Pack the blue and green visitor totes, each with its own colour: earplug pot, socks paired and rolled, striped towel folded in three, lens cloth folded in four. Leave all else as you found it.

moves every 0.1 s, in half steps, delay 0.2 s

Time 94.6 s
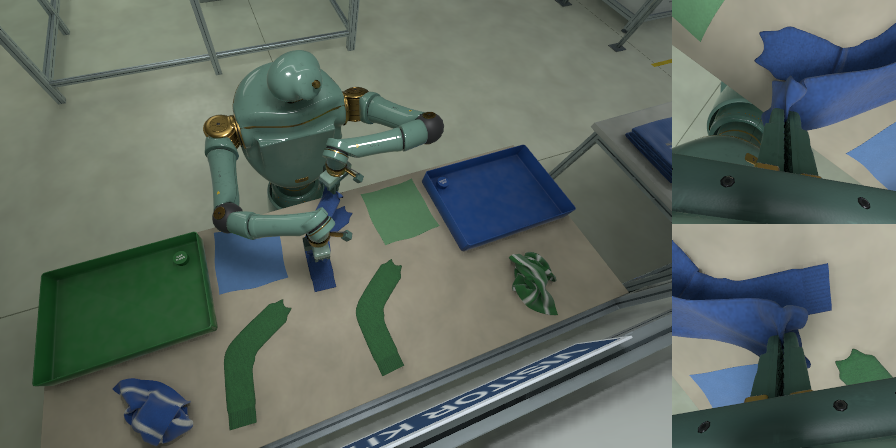C563 R493735341500600500526500403003e426702356 L505735403500600500433500426003e575671421

R498514499 L500514500
R500524497 L501524498
R499534494 L502534497
R499542494500502500500 L504544495
R500548493 L505548494
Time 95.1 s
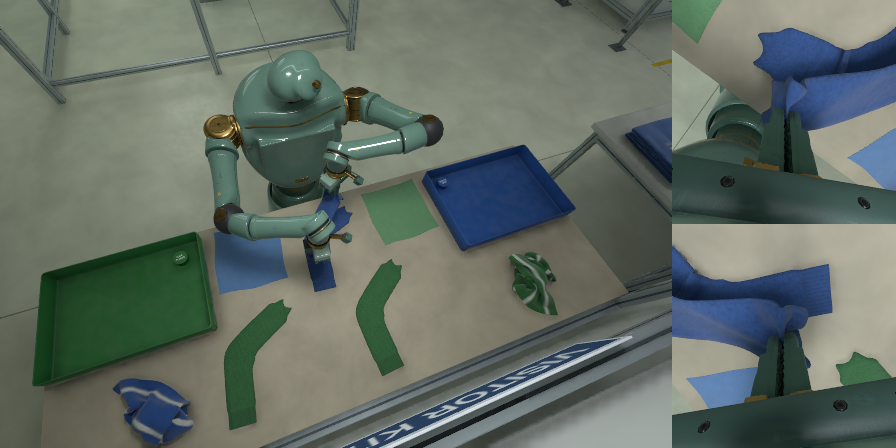C563 R493739340500600500526500403003e426704356 L506738402500600500433500426003e575673420

R500550493 L504550495500502500500
R499550492 L504550495
R499550492e501544511 L505550494e503546492
R500550493500502500500e503544512 L505548494
R499546494e503538512 L504546495
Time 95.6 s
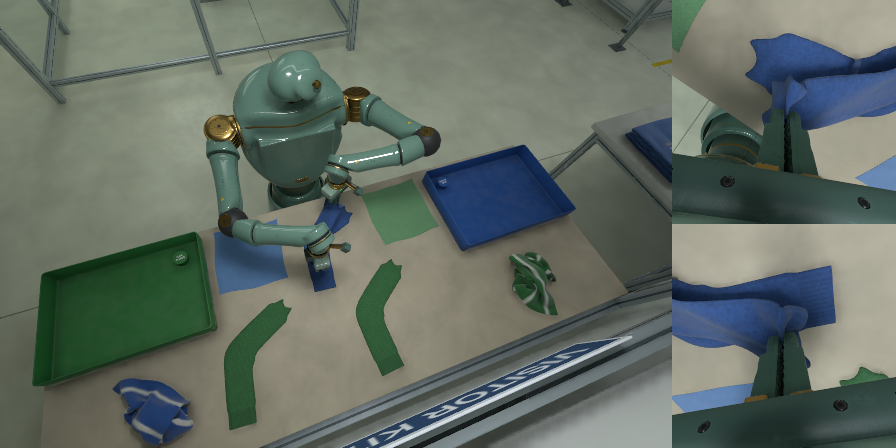C563 R493751338500600500525500403003e426714358 L507751401500600500432500427003e576682418

R499538494 L504540495
R498526496 L502528497
R500518497 L501518498
R500510500 L500508500
hold
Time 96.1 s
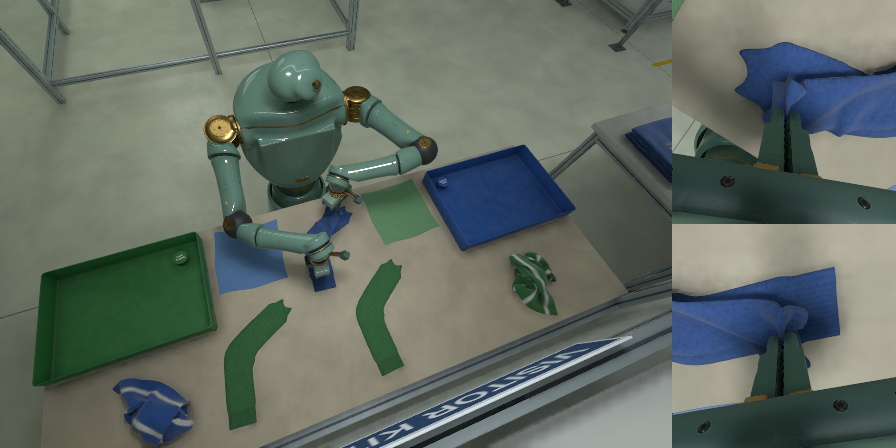C563 R493761336500600500524500403003e427722361 L507762399500600500432500427003e577691417

L499500502
hold
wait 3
R497498500
hold
hold
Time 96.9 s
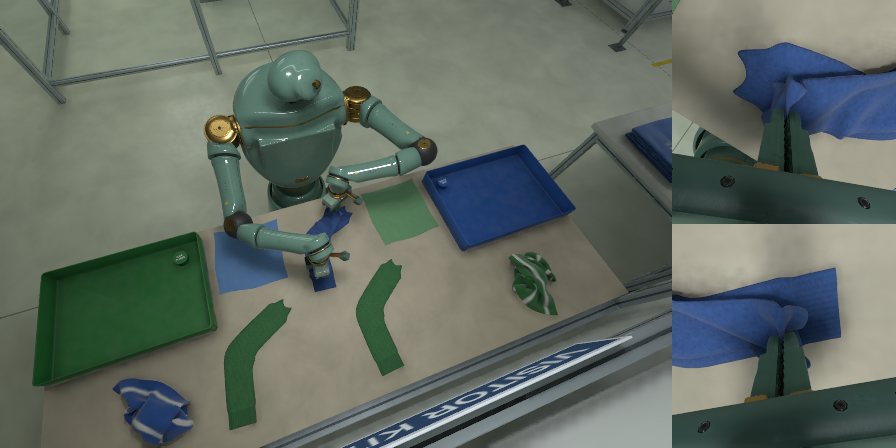C563 R493762336500600500524500403003e427723361 L507762399500600500432500427003e577692417

hold
hold
hold
hold
hold
hold
hold
hold
hold
hold
hold
hold
R500498500
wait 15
R499502502 L500502500
R500508500 L502506501
R502514501 L502514501
R502518501 L502518501
R502522501 L502522501
